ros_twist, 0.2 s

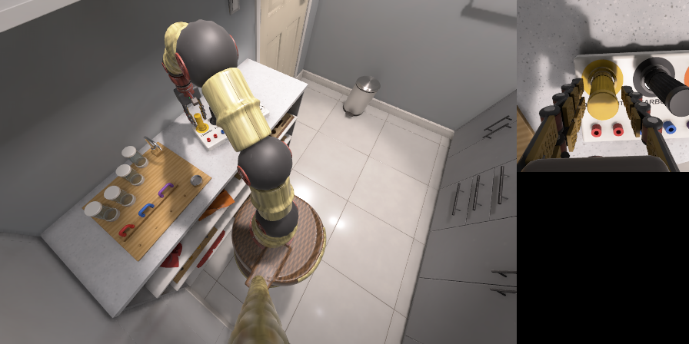R 617 -234 112, -1 -1 -100, -32 -95 1, 48. Base. Camera 13 136 795, 25 -38 -89, -83 -55 0

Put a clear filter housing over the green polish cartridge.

twist: {linear: {x: 0.000, y: -0.003, z: 0.080}, angular: {x: 0.00, y: 0.00, z: 0.00}}
gripper: {position: 0.048}
cmd_vel: {linear: {x: 0.000, y: 0.000}, angular: {z: 0.00}}
